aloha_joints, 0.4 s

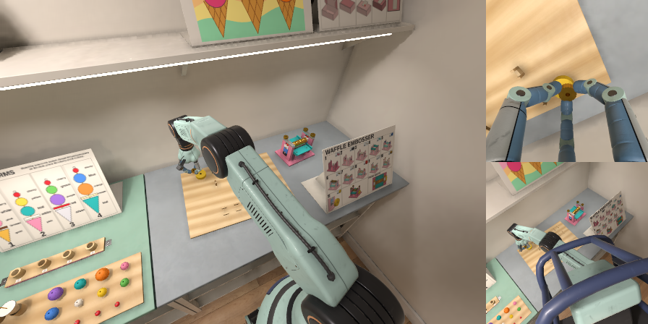R joints -13 64 48 -1 64 -11, 665 159 91, 0 0 -100, 91 42 0, 20, tips 0 -17 146, 16 9 146, -16 9 146. Torso joints 322. Base. Camera 41 178 754, 63 -28 -72, -40 -91 0
[-0.235, 1.114, 0.837, -0.022, 1.124, -0.191, 0.14, 0.000, -0.017, 0.146, 0.016, 0.009, 0.146, -0.016, 0.009, 0.146, 0.322, 0.000, 0.000, 0.000]

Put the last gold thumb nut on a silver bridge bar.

[-0.078, 0.956, 1.070, -0.016, 1.047, -0.763, 0.04, 0.000, -0.005, 0.140, -0.001, 0.000, 0.136, 0.001, -0.001, 0.136, 0.322, 0.000, 0.000, 0.000]
